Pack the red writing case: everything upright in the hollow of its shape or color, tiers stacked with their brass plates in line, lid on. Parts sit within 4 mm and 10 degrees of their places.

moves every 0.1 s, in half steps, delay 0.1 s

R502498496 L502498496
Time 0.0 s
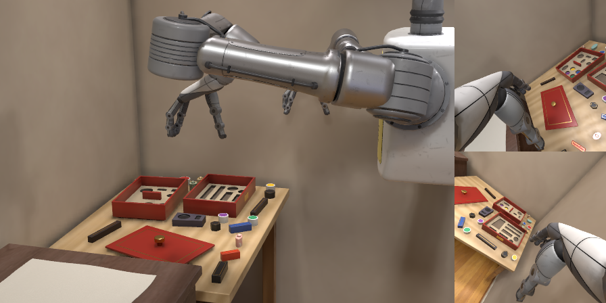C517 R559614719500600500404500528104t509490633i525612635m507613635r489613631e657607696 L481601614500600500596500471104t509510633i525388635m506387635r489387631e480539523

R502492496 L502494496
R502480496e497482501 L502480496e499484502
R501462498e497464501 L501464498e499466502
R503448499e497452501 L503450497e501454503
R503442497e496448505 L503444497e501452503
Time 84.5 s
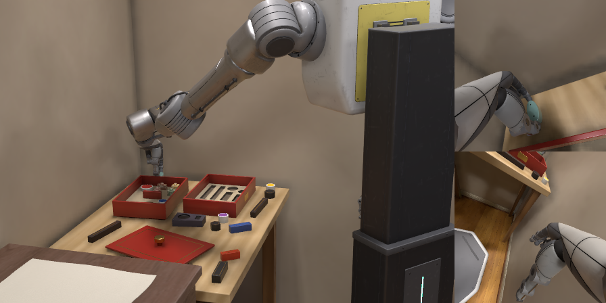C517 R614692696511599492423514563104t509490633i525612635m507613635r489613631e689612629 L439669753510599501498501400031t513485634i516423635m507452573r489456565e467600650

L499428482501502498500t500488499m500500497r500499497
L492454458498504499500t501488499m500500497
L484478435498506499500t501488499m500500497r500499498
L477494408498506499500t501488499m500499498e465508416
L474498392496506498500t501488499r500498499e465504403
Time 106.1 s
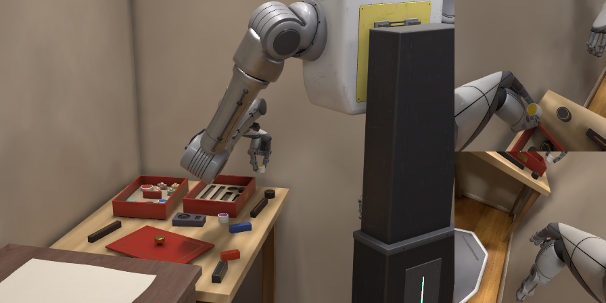C517 R614693696511599492423514563104t509490633i525612635m507613635r489613631e689613629 L518660728502600502435503424015t515473634i517432635m507452568r489455561e479621624

L374500450
L374500448
L376498449e448464444
L374498450500500500500
L374500450
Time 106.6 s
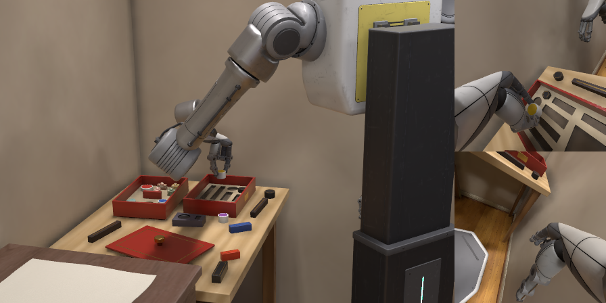C517 R614692696511599492423514563104t509490633i525612635m507613635r489613631e689612629 L486660716502600502434503425015t515473634i517432635m507452567r489453560e463612609

L375500450
L375498450
L375498450
L383498454
L393498455
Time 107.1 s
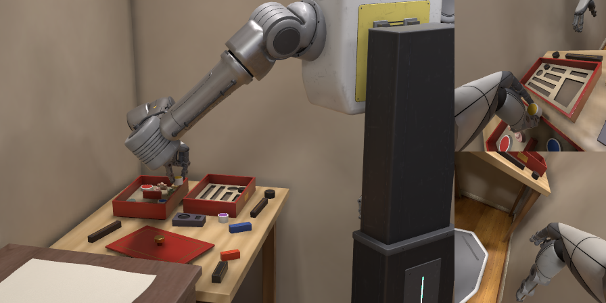C517 R614692696511599492423514563104t509490633i525612635m507613635r489613631e689612629 L453660703503600502434504425015t515473634i517432635m507452567r489453560e453601601

L419502466
L445506477
L474512489
L492512494
L501508498
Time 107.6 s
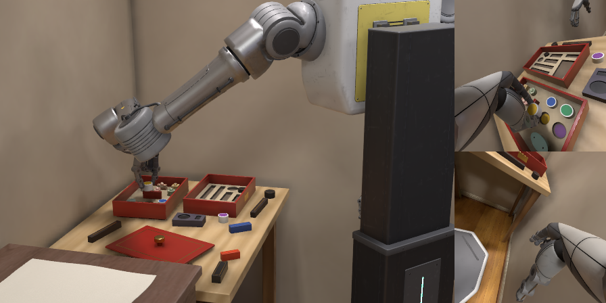C517 R614692695511599492423514563104t509490633i525612635m507613635r489613631e689612629 L436662697503600502434504425015t515473634i517432635m507452567r489453560e450598601

L503502499
L504500500
hold
hold
hold
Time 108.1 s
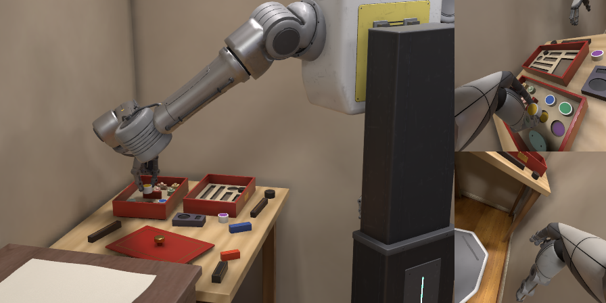C517 R614692695511599492423514563104t509490633i525612635m507613635r489613631e689612629 L437663697503600502434503425015t515473634i517432635m507452567r489453560e451598601

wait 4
L504498500
hold
hold
hold
L502500501
L502504501
L502514501502498501500
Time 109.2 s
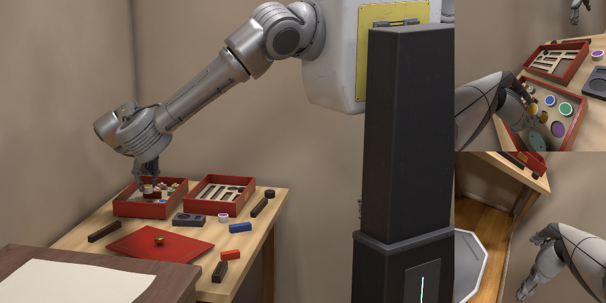C517 R614692695511599492423514563104t509490633i525612635m507613635r489613631e689612629 L437664697503600502434503425015t515473634i517432635m507452567r489453560e451599601

L503526499501498503500
L503536499
L501538498
L500530500
L503520499
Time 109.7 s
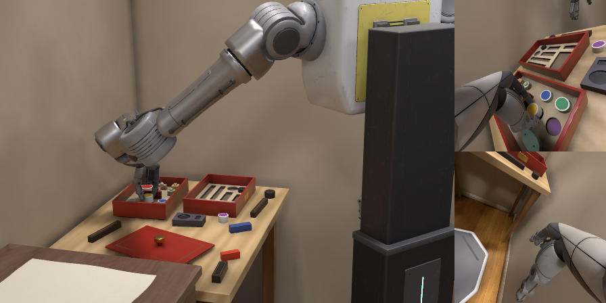C517 R614692695511599492423514563104t509490633i525612635m507613635r489613631e689612629 L437673697502600502435503424015t515473634i517432635m507452567r489453560e453602603

L503510499
hold
hold
hold
L503500499t501494499i501505499
Lt500499500i500501500
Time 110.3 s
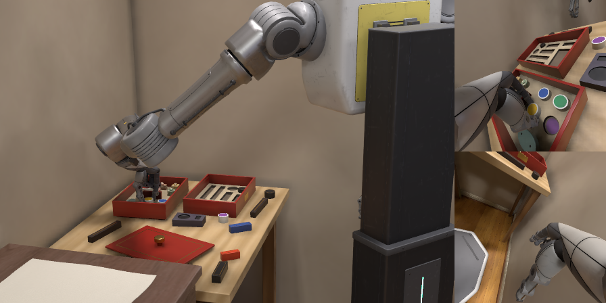C517 R614692695511599492423514563104t509490633i525612635m507613635r489613631e689612629 L437675697501600503435503424016t515473634i517432635m507452567r489453560e454603604

Lt500501500i500499500
hold
L501498498t500501500i500499500
L501494498t500501500
L503484499t499505500i500495500m500500501
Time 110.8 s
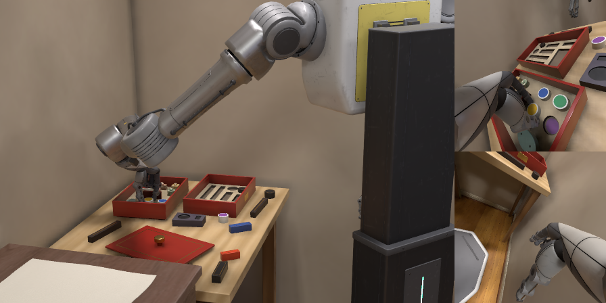C517 R614692695511599492423514563104t509490633i525612635m507613635r489613631e689612629 L437674697501600502435503424018t514475634i517430635m507452567r489453560e454603603

L503474499t499507500i500490500m500501506r500502505
L503454499i499490500m500502508r500503507
L502440496t500502500m500502508r500503507
L508446486500504500500t500499500m500500506r500501506
L517468470501508498500m500499505
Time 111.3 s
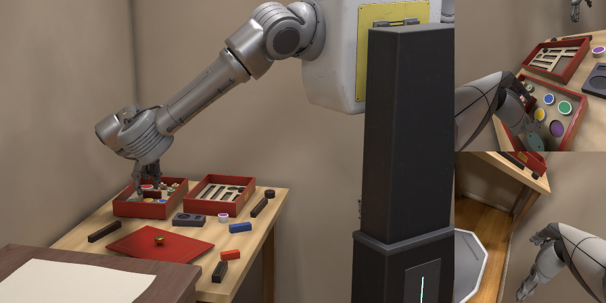C517 R614692695511599492423514563104t509490633i525612635m507613635r489613631e689612629 L438663695501600502434503425028t513481634i516419635m507453578r489457569e451599599

L532486444501516498500r500500503
L542494420500524500500
L552498400500530500500
L559498390499532497500
L561498385499532497500
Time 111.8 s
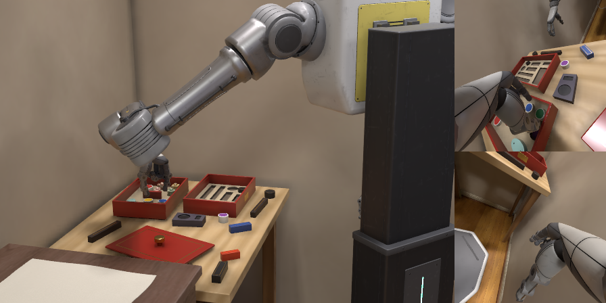C517 R614692695511599492423514563104t509490633i525612635m507613635r489613631e689612629 L449662672502600503418503442028t514480634i516419635m507453580r489457571e451595581

L561500385499532497500
L561500385498534499500
L560500386498534499500
L560500386499534497500
L561500385499532497500e520462426
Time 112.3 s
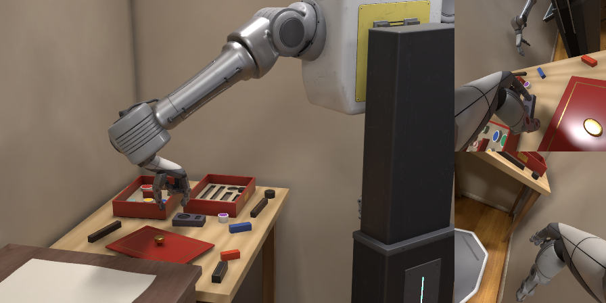C517 R614692695511599492423514563104t509490633i525612635m507613635r489613631e689613629 L463662646502600502406503465028t514480634i516419635m507453580r489457571e454586560

L564500383499534497500
L563500385498534499500
L560498386498534499500
L561498385498532499500
L561500385498532499500
